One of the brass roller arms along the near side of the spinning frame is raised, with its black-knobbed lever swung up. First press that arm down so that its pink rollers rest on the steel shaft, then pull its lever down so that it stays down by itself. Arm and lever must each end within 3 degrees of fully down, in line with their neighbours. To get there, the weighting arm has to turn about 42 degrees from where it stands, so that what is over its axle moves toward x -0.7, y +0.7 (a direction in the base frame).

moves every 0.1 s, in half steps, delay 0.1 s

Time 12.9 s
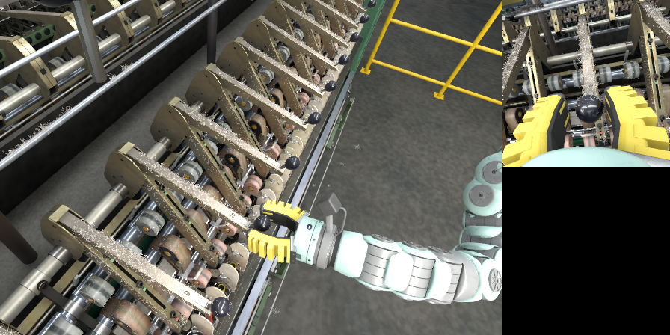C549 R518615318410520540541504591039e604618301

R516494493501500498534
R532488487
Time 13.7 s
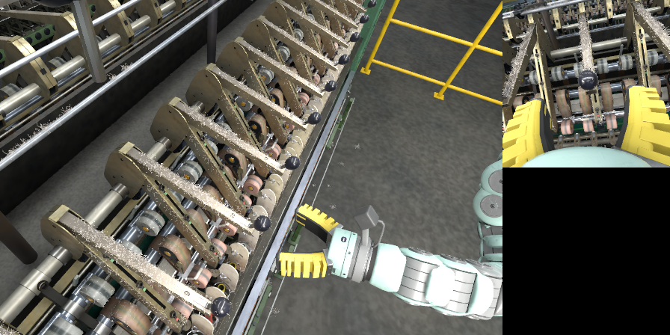C549 R530613313411521540541503591072e616617296

hold
hold
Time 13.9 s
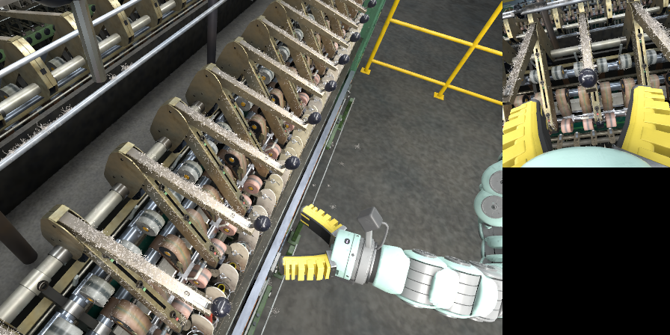C549 R531613312411521540541503591073e616617296

hold
hold
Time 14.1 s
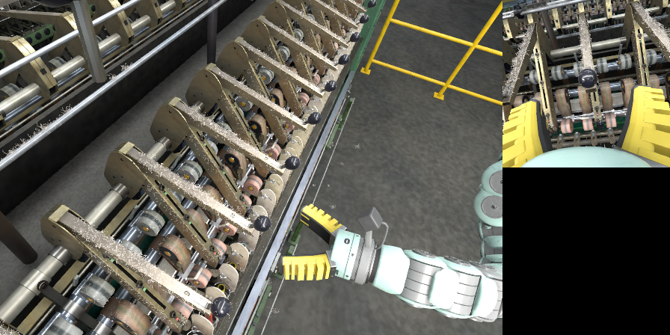C549 R531613312411521540541503591073e616617296

hold
hold
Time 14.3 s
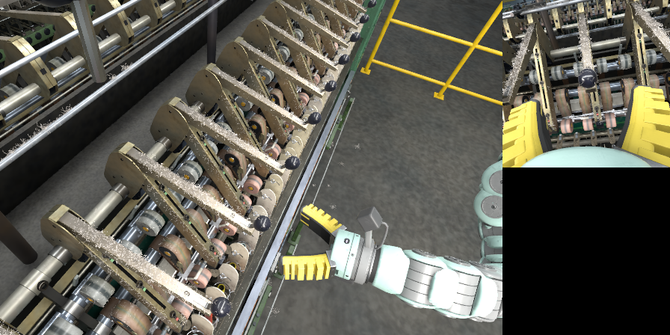C549 R531613312411521540542503591073e616617296

hold
hold
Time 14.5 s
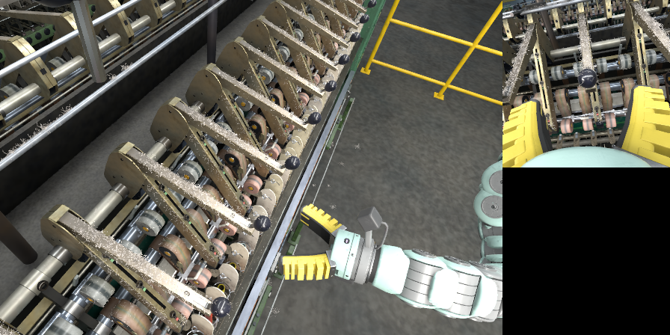C549 R531613312411521540542503591073e616617296

done
